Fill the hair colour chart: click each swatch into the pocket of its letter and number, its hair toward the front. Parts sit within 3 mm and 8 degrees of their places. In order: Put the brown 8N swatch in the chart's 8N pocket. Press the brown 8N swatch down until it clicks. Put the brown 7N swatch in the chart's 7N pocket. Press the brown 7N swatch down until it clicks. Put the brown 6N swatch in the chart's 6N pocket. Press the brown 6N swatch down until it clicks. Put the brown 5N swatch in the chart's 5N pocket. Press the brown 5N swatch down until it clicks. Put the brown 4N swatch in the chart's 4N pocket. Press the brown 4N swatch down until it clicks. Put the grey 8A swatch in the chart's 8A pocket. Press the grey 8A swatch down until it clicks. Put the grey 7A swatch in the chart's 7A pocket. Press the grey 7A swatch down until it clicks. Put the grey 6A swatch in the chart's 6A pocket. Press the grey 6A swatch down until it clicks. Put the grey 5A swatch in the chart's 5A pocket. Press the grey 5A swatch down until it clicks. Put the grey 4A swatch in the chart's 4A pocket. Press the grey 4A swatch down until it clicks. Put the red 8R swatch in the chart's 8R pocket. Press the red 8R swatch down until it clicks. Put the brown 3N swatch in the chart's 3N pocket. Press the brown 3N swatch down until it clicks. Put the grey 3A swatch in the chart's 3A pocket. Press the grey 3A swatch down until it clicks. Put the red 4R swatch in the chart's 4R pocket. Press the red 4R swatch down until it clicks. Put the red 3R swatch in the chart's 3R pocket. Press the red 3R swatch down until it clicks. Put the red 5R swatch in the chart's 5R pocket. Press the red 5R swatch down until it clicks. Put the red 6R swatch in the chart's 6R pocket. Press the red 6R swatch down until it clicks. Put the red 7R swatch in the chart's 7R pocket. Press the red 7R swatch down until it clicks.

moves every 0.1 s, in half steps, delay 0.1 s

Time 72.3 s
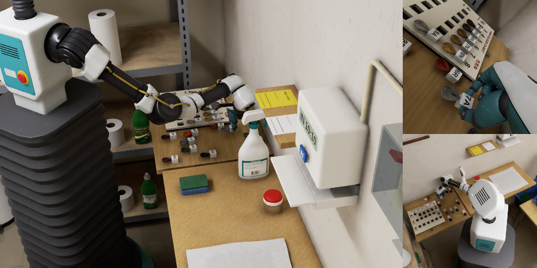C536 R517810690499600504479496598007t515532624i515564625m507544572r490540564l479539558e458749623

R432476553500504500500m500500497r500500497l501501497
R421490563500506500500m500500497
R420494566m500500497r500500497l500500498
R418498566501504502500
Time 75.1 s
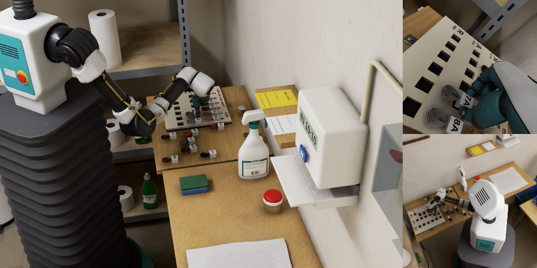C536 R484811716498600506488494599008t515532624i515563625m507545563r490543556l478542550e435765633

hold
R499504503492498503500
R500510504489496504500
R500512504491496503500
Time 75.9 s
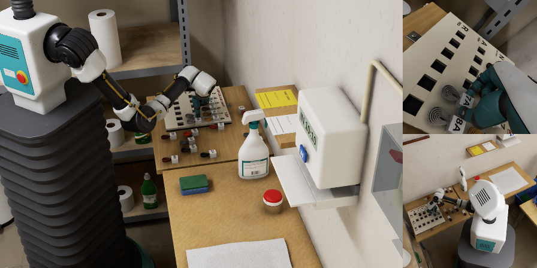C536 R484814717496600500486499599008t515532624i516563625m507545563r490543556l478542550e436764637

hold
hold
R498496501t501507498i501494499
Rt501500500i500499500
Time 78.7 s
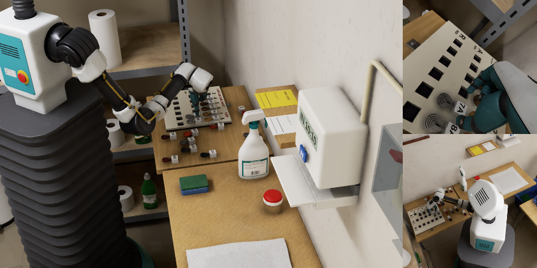C536 R482808713499600504482496598025t514519625i515573626m506544574r490541566l479540560e436765630

R486498399500486500500
R488498398501488502500
R487498400501488502500
R488498402500488500500
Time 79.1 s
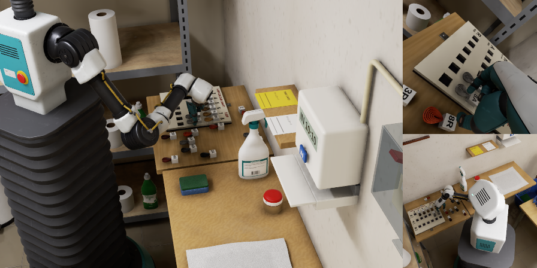C536 R480808693499600504473495596022t515521624i515573626m506544574r490541566l479540560e441758605

R488500402500486500500
R490506421498490501500
R494514453498494501500
R496516484
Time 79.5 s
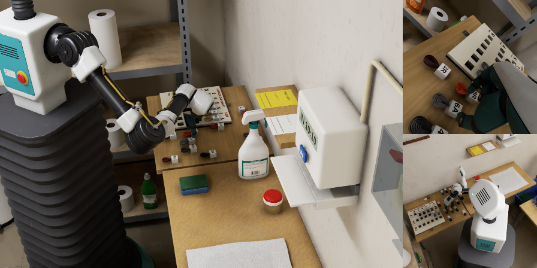C536 R478810677499600504467496594022t515521624i515573626m506544574r490541566l479540560e447746588

hold
hold
hold
hold
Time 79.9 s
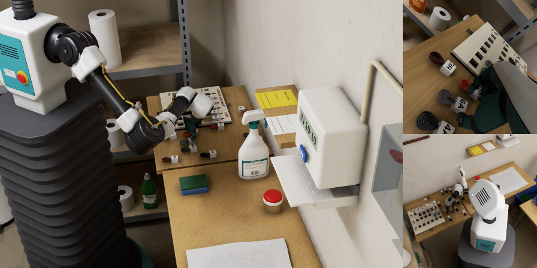C536 R478811676499600504466496594022t515521624i515573626m506544574r490541566l479540560e447746588

R498498501
hold
hold
R499500503
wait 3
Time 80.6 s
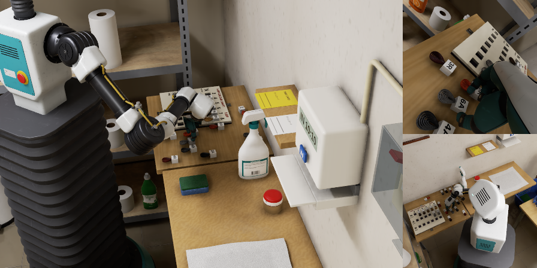C536 R478811676499600504466496594022t515521624i515573626m506544574r490541566l479540560e446746588

R499510503500498500500t500504500i500494500
R499524503
R499526503t500504500i500494500
R498516501500500500500t500504500i500494500
R499506503t500504500i500494500
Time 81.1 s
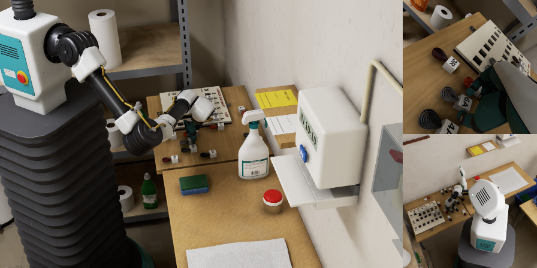C536 R478816677498600504466496594015t515525624i515567626m506544574r490541566l479540560e444750591

Rt500504500i501493500
Rt500504500i501493500
R498494501t500502500i501496499
R498478501t500508498i501491497m500500499r500500499l500500499
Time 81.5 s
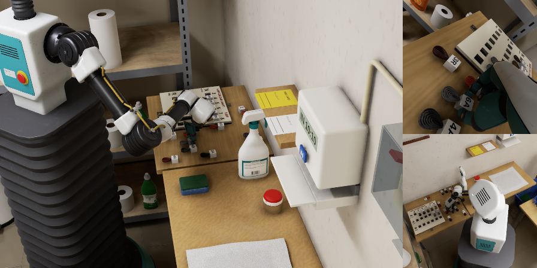C536 R478816677498600504466496594010t515527625i516561627m506544574r490541566l479540560e444750591

R499460509t501514496i502487495m500500497r500500497l500500497
R502450535500504500500t501515495i502486495l501500497
R503452567500508500500t501517496i502485495m500500497r500500497
R506468592500510500500m500500497r500500497l501501498
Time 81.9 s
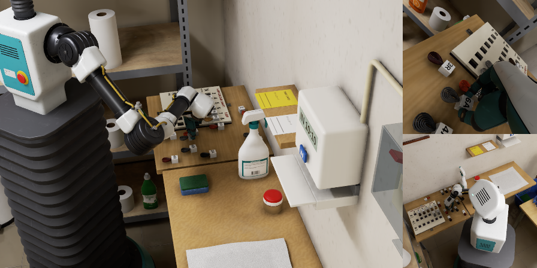C536 R478809681499600504467496594009t515528624i516560626m506544571r490540563l479540557e445751594

R507484602500512500500t501516496m500500497l500500498
R507494606500512500500t502515496m500500497r500500497l500500498
R507496606500512500500m500500497r500500497l500500498
R506498604500512500500
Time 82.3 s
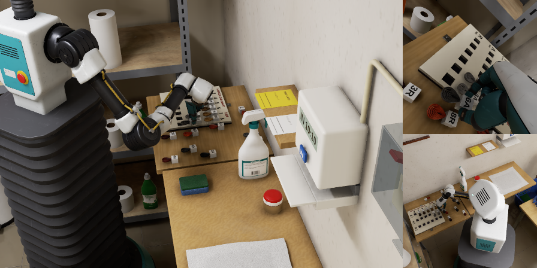C536 R480806701498600504475495597009t515529625i515560626m506544568r490540560l479540555e439763618

R507498600499512498500m500500497r500501497l500501498
R506504598499512498500
R506510592499512498500m500500497l500501498
R503518561
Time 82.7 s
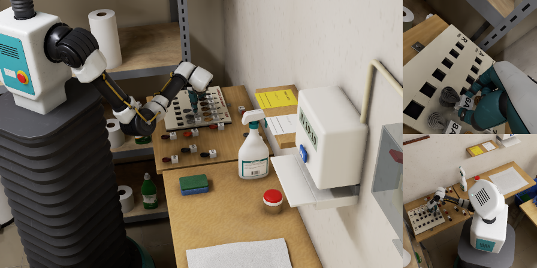C536 R482807721498600504483496598009t515529625i515560626m507544565r490541557l479541552e434764641

R501522525m500501498r499501499l500501499
R499516503
hold
hold
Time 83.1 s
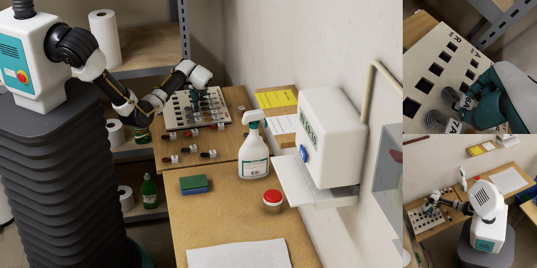C536 R482811727499600504485496599009t515529625i515560626m507545563r490542556l478542551e433764645

hold
hold
hold
R497496499
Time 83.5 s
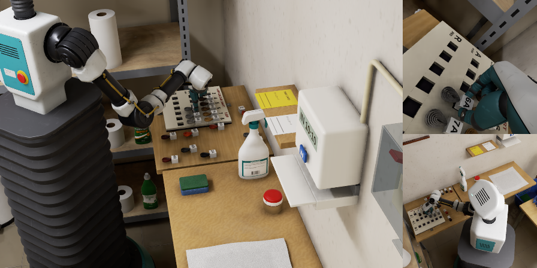C536 R482811727499600504485496599009t515529625i515560626m507545563r490542556l478542551e433764645

R499494498
hold
hold
R497496499
hold
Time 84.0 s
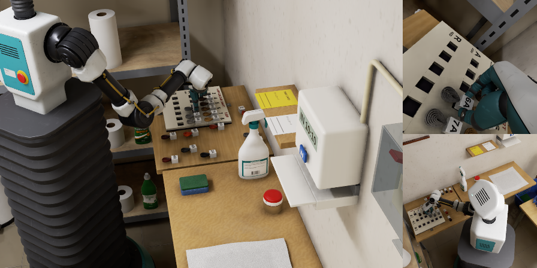C536 R482811727499600504485496599009t515529625i515560626m507545563r490542556l478542551e433764645

hold
R496502501503502501500
R495508504
R496514501501500502500
R496512501
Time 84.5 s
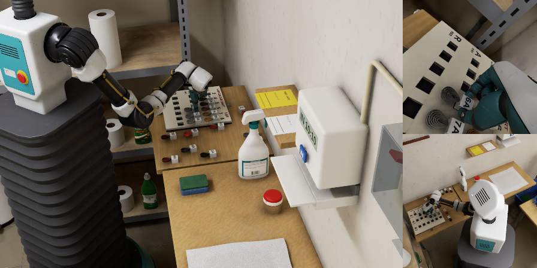C536 R482813727498600505486495599009t515529625i515560626m507545563r490542556l478542551e433764645

R498506501
R498500501
hold
hold
R499498496t501508498i501492498
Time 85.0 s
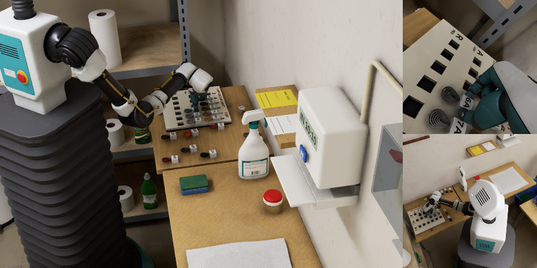C536 R482814727498600505486495599009t515529625i515560626m507545563r490542556l478542551e433764645

R498498494t500499500i500499500
R498498494t500498500i500502500
Rt500495500i500503499
Rt500492500i500509499m500500502r500499502l500499501
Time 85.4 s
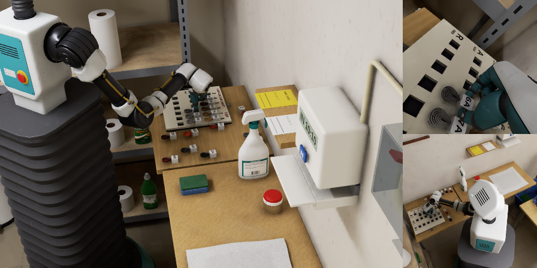C536 R482814727498600505486495599011t515528624i515563626m507545563r490542556l478542551e433764645

R499494496t500491500i500509499m500497504r500499506l500500503
R499474496t500490500i500506499m500500505r500499505l500499503
R498456501t500490501i500501500m500500506l501498506
R494464519499500498500t500490501i500498501m500500506r500500502
